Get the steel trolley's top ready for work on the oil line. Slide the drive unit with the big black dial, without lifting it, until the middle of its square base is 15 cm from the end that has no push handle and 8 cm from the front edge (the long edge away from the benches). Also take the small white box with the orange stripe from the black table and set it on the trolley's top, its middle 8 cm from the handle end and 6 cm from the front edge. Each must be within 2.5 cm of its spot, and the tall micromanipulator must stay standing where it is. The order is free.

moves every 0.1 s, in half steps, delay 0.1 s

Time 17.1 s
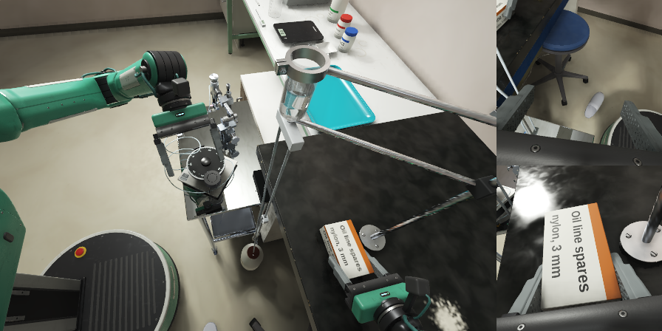C560 R560638272482558580598500522069e483613194 L472612313531557424408500462104e390632395

R430454489502492501497
R404462488502490501497e479550435
R389470492503488499497
R382480499503488499497
R380486505502488501497
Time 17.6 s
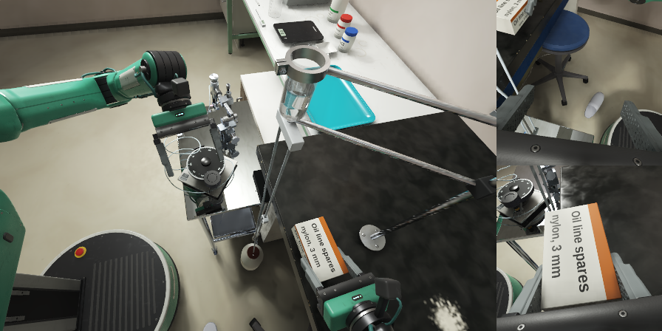C560 R538628270476557578596499529069e478623178 L472612313531557424408500462104e390632395

R382490513499490502497
R384492517500492500497
R385494523502492501497
R388496530502494501497
R395494532502496501497
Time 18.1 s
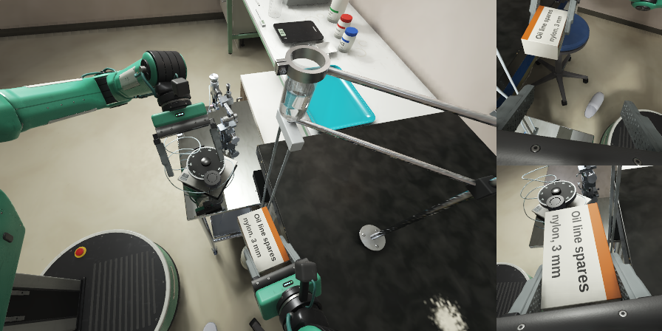C560 R508627276471558576593500536069e471632167 L472612313531557424408500462104e390632395

R405494532502496501497
R420496532501496503497
R431496530502498501497e495518518
R447494524e495516518
R461496517500500500500
